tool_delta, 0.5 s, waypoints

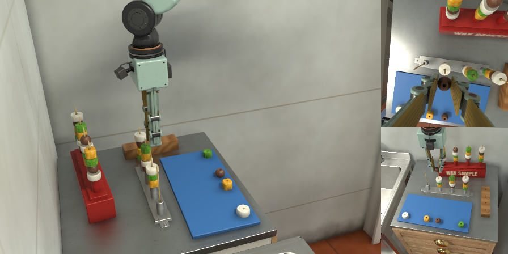R -123 567 1029, 0 100 0, -31 0 95, 29. Camera 1689, -1 47 88, 100 3 0

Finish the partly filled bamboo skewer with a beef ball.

R514499534500500500497
